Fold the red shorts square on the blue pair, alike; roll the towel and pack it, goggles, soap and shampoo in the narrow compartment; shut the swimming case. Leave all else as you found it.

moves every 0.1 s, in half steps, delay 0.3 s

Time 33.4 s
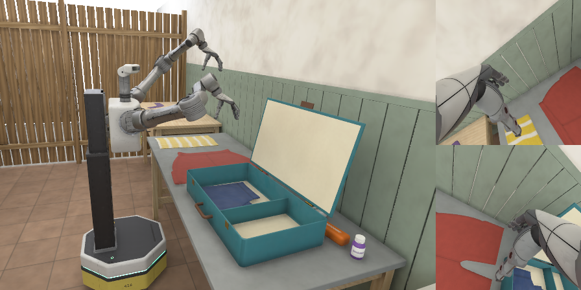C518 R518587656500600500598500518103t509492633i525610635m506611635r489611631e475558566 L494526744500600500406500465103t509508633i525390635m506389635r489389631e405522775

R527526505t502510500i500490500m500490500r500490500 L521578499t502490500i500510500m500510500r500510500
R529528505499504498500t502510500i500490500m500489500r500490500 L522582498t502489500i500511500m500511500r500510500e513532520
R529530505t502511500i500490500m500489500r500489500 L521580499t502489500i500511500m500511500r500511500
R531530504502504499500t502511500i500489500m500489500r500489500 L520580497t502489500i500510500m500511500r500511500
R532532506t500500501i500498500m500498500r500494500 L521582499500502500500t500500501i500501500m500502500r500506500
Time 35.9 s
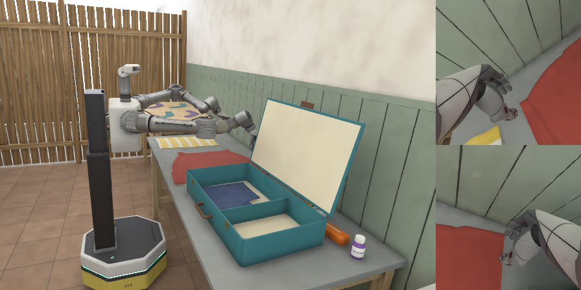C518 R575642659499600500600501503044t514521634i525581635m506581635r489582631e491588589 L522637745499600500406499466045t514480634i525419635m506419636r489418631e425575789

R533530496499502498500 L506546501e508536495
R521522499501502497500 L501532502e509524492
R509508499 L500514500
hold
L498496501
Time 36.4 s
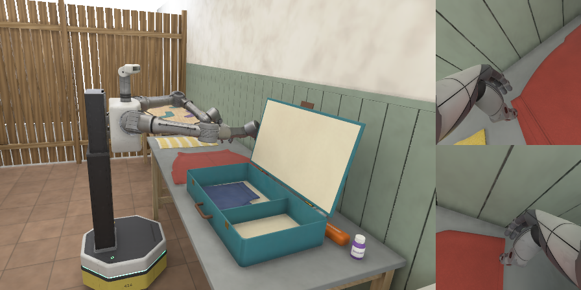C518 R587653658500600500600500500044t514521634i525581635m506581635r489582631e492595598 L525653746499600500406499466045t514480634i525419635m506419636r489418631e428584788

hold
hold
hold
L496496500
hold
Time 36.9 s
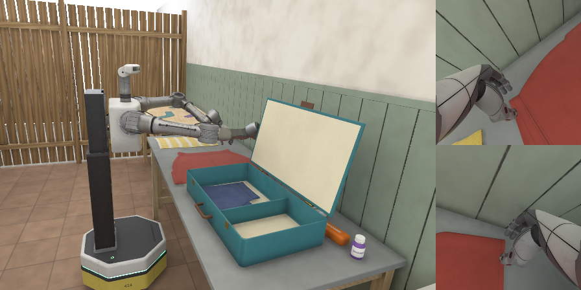C518 R587653657500600500600500500044t514521634i525581635m506581635r489582631e492596598 L525654746500600500406500465045t514480634i525419635m506419636r489418631e428585788

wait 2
R501502502 L498502501
R504508502 L499508503
R505514504 L500514504
R507518503 L501518506
R506522506 L500524504
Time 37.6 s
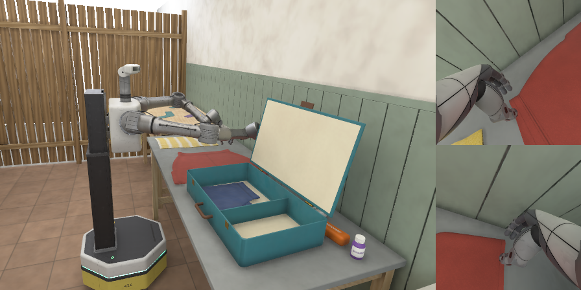C518 R588654658500600500600500500044t514521634i525581635m506581635r489582631e493596600 L525654746500600500406500465045t514480634i525419635m506419636r489418631e428585788

R505524504 L500526504
R504526502 L499528503
R502526503 L498528501
R498524501 L498526501
R496522500 L498522501
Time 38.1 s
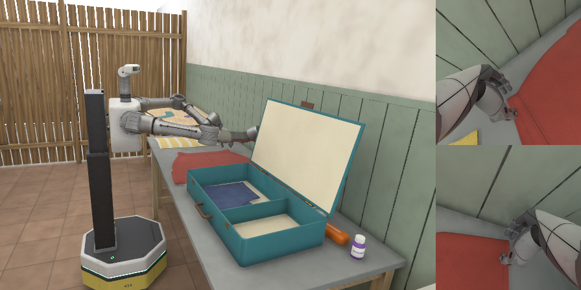C518 R590661659500600500600500500044t514521634i525581635m506581635r489582631e493601604 L526660748500600500406500465045t514480634i525419635m506419636r489418631e428590788

R497516499 L496516500
R497510499 L497510499
L497504499
hold
hold
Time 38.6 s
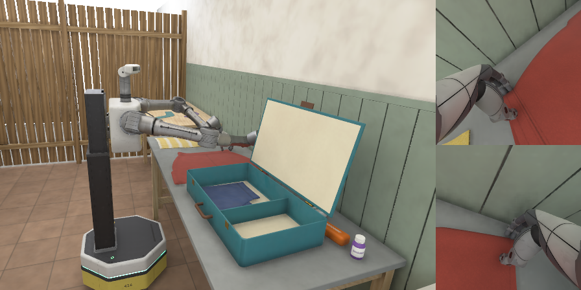C518 R590667659500600500600500500044t514521634i525581635m506581635r489582631e492604605 L526667748500600500406500465045t514480634i525419635m506419636r489418631e428594787

hold
R497500499 L498502501
R497502499t500499500
L497504499
R497504499 L498506501
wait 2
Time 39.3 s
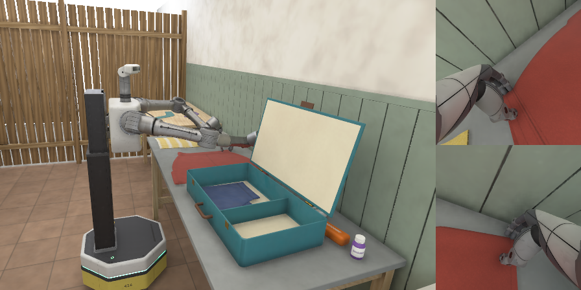C518 R590667659500600500600500500044t514521634i525581635m506581635r489582631e492604606 L525667748500600500406500465044t514480634i525419635m506419635r489418631e428594787

R496502500t501503500i500497500m500497500r500496500 L496504498t501496500i500503500m500504500r500504500
R491502501t501505500i500495500m500495500r500495500 L493502497t501495500i500505500m500505500r500505500
R490502499i500495500r500495500 L492502498t501495500m500505500r500505500e502496499
R490502499t501504500i500495500m500495500r500495500 L492502498t501495500i500505500m500505500r500505500e502500499
R491502501t501504500i500495500m500495500r500495500 L492502498i500505500m500505500r500505500e500504500
R491502501i500495500m500495500r500495500 L492504498t501496500i500505500m500505500r500505500
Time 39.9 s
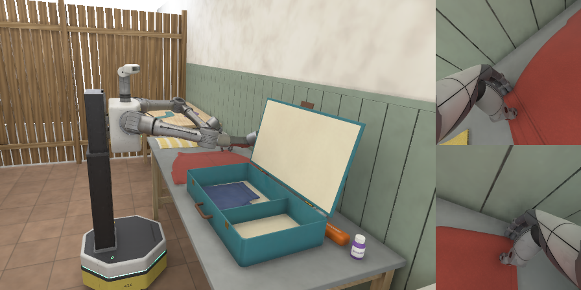C518 R589667659500600500600500500036t514524634i525576635m506577635r489577631e492605605 L525667747500600500406500465037t514477634i525423635m506423635r489423631e428594787

R490502499t500503500i500495500m500495500r500495500 L492504498t501496500i500505500m500505500r500505500
R490502499t501503500i500495500m500495500r500495500 L492502498t501496500i500505500m500505500r500505500
R491502501t500503500i500495500m500495500r500495500 L492502498t501496500i500506500m500505500r500505500
R492502498t500503500i500495500m500495500r500495500 L492504498t501496500i500506500m500505500r500505500
R490502499i500495500m500495500r500495500 L491504496t501496500i500506500m500505500r500505500
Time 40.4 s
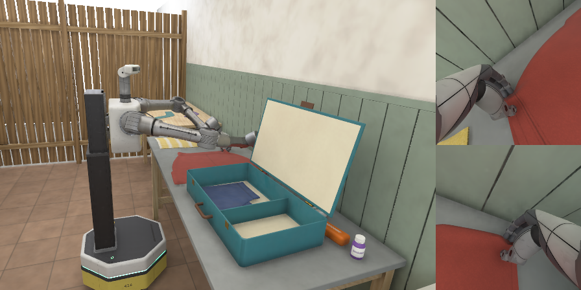C518 R588667659500600500600500500024t515530634i525570635m506570635r489570631e492605603 L523667747500600500406500466025t515471634i525429636m506430635r489430631e428593788

R490502499t500503501i500494500m500495500r500495500 L491502496i500507500m500505500r500505500
R492502498i500494500m500495500r500495500 L492502498t500497501i500507500m500505500r500505500
R493502500t500503501i500494500m500495500r500495500 L492504498t500497500i500507499m500506499r500505500
R493502500t501504500i500494499m500495500r500495500e500500507 Lt501496500i500508499m500506500r500505500
Rt501505500i499493499m500495500r500494500e501498509 Lt501496500i500508499m500505500r500505500
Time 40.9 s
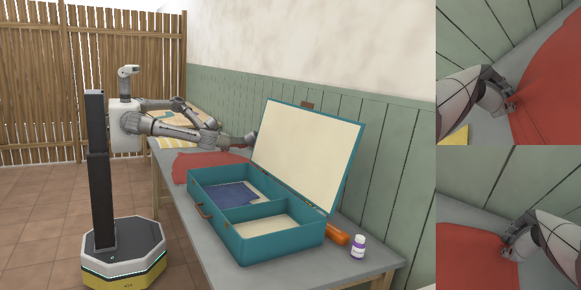C518 R586667659500600500600500500011t516535634i525562636m506563635r489562631e492605601 L522667746500600500406500466011t516465634i525438636m507437636r489438631e427594789

Rt501505500i499493499m500495500r500494500 L497504499500502500500i499507498m500506499r500505500
Rt501506500m500494500r500495500 L496504500t500499500i499504499m500507499r500506500
Rt501503499i499496499m500496499 L496504500500500500500t501489497i498507498m500504498
Rt503521492i497489495m500493496 Lt503471489i496516493m499509495
Rt505538482i494480490m499488493 Lt506457478i493525487m498513492
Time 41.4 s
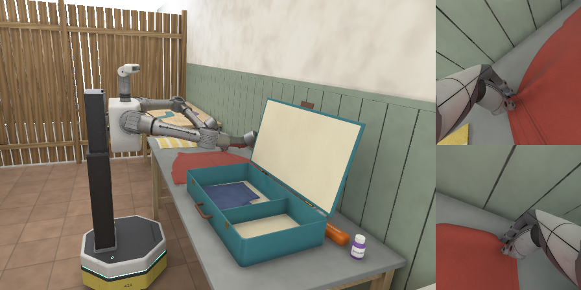C518 R586667659500600500600500500002t516538635i525555636m506557636r489554632e492604600 L521667746500600500406500466004t516464635i526445636m507443636r489445632e427593789

Rt507549473i492473485m499485491 Lt507453474i490526486m498515491
Rt507548473 Lt507453474i489524487
Rt507547473i491474486 L498504501t507454475i491526486
Rt507547473 Lt507453474i490527485m497515492
Rt507547473 Lt507453474
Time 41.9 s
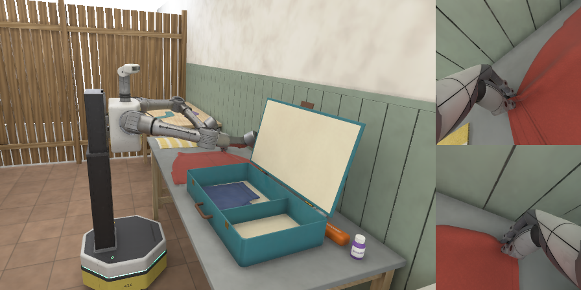C518 R585667659500600500600500500000t517540635i526554636m504555636r489552632e492604600 L521667746500600500406500466001t516462634i527446636m507444636r489449632e427593789

R497502499t507547473 Lt507453474
R496494498t507547473 L498500501t507453474m498516491
R493484497499500498500t507547473 L497494502t507453474
R489470497t507546473 L496486500501500497500t507453474
R483456496501498497500t507546473 L494478499t507453474
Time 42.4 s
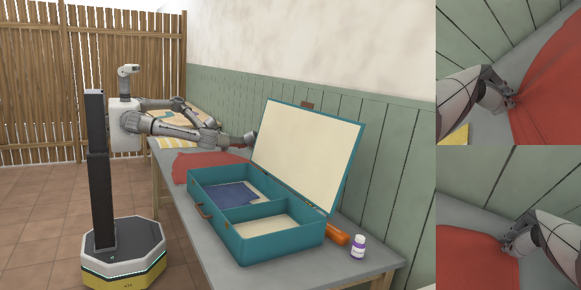C518 R585667659500600500600500500000t517540635i526554636m503555635r489552632e492603600 L521667746500600500406500466001t517461634i527446636m507444636r489449632e427593789

R480450494500498496500t507546473 L492472498502500496500t507454474
R479448492500498496500t507546473 L492470498501500494500t507454474i490528485
R476450492500496496500t507546473 L492472498501500494500t507454474
R473454491501496494500t507546473e494474468 L490476499501500494500t507454474
R471456492501496494500t507546473 L489478497503500493500t507454474
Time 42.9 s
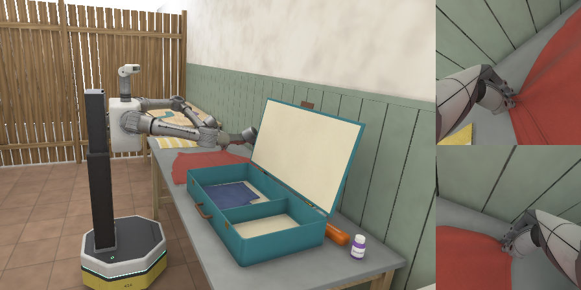C518 R582658658503600500600497501000t517540635i526554636m503555635r489551632e491598593 L520662746502600501406503466001t517461634i527445636m506444636r489449632e425591791

R469454491501494494500t507546473 L490476499503500493500t507454474
R466456488501494494500t507546473 L489476497501500494500t507454474
R465458486501496494500t507546473 L486476497503500493500t507454474
R464458487500494493500t507546473 L485478495503500493500t507454474e496488505
R461460487500494493500t507546473 L485478495501500494500t507454474
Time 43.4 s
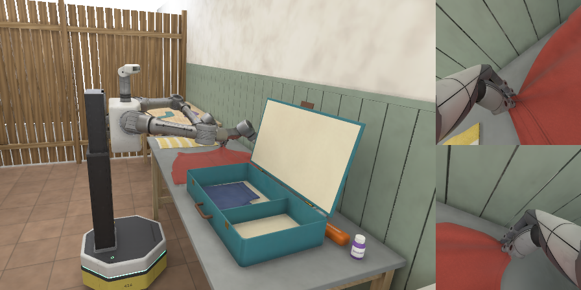C518 R575646655509600501599491506000t517540635i526554636m503555635r489551632e488592581 L519656745508600503406509466001t517461634i527445636m506444636r489449632e423589793

R458462486501496494500t507546474 L483478496503500493500t507454474
R455462485500496496500t507546474 L483480496503500493500t507454474
R454462486500494496500t507546473 L483482496501500494500t507454474
R453466485501494494500t507546473 L481482496501500494500t507454474
R451468481500494493500t507546473 L480482494503500493500t507454474
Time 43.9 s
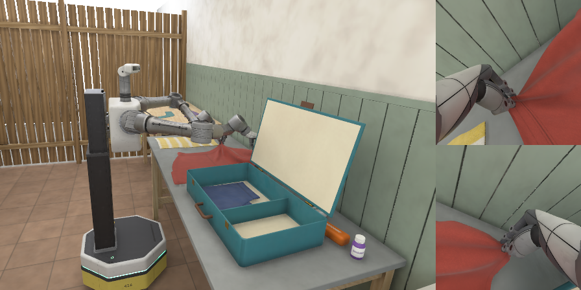C518 R565635652516599502598484510000t517541635i526554636m503555635r489551632e484587570 L515650744514599505407515467001t517461634i527445636m506444636r489449632e421586795

R449468482500494493500t507546473 L480484494503500493500t507454474
R452472483501496494500t507546473e478480469 L481486493501500494500t507454474
R458478486501496497500t507546473 L483488496501500494500t507454474
R468484490499496498500t507546473 L486490497t507454474
R477490493499498498500t507546473 L489494497501500497500t507454474
